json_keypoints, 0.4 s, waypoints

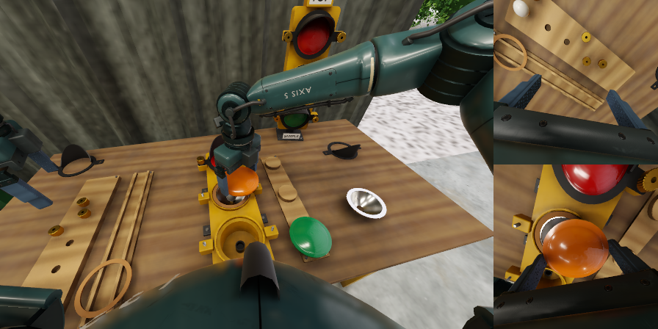R 410 39 967, 0 0 -100, 79 -61 0, 103. L 319 448 1030, 0 -1 -100, 79 61 -1, 110. Base. Head 3 44. Camera 111 5 1307, 72 4 -69, 5 -100 0
{"right": {"points": [410.1, 38.9, 1087.1, 360.9, 76.6, 967.2, 458.4, 1.2, 966.9]}, "left": {"points": [319.3, 449.3, 1150.1, 370.4, 488.2, 1029.7, 267.8, 408.3, 1030.6]}, "base": [0.0, 0.0, 0.000], "head": [0.053, 0.766]}

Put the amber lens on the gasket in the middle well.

{"right": {"points": [398.3, 65.7, 1075.2, 350.5, 102.9, 955.6, 445.2, 29.8, 954.8]}, "left": {"points": [319.3, 449.2, 1150.2, 370.5, 488.1, 1029.8, 267.9, 408.2, 1030.7]}, "base": [-0.1, -0.1, 0.000], "head": [0.053, 0.765]}
